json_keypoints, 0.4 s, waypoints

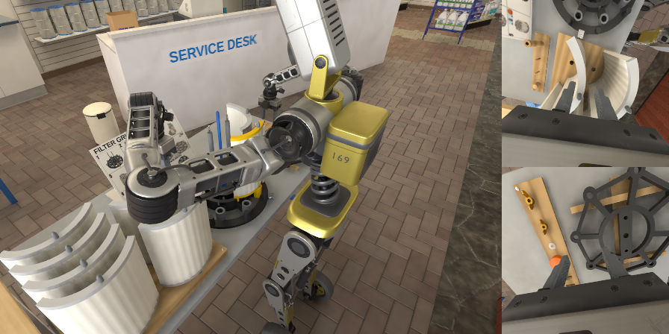R 486 -436 122, 0 0 -100, -100 -1 0, 60. L 359 336 353, 0 -1 -100, -100 -8 0, 37. Base. Camera -227 696 887, 46 -62 -63, -81 -59 0
{"right": {"points": [486.2, -436.5, 241.8, 526.0, -436.2, 121.7, 445.8, -436.6, 121.9]}, "left": {"points": [358.7, 336.8, 472.6, 330.5, 333.6, 352.6, 387.0, 337.9, 352.6]}, "base": [0.0, 0.0, 0.000]}

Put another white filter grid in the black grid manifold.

{"right": {"points": [486.3, -436.6, 241.7, 526.1, -436.3, 121.7, 445.9, -436.7, 121.8]}, "left": {"points": [359.9, 378.2, 457.4, 331.7, 378.0, 337.3, 388.4, 378.4, 337.4]}, "base": [-0.1, 0.0, 0.000]}
